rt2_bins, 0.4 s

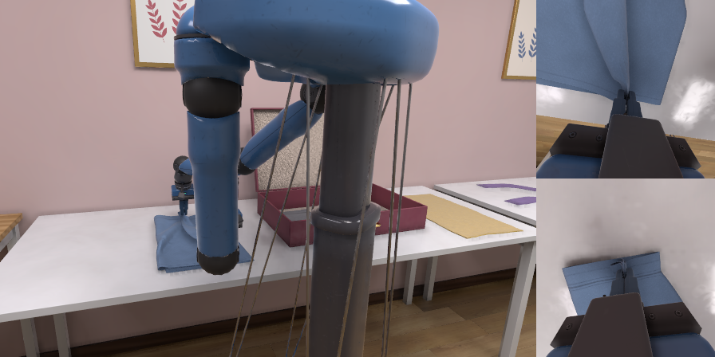R 719 -238 42, 21 -15 -97, -58 -82 0, 5. L 319 -72 56, 7 -5 -100, -57 -82 0, 7. Base. Camera -427 727 566, 57 -78 -25, -81 -59 2

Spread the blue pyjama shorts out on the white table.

0 127 127 120 128 128 128 255 118 118 109 135 138 128 234 128 128 128
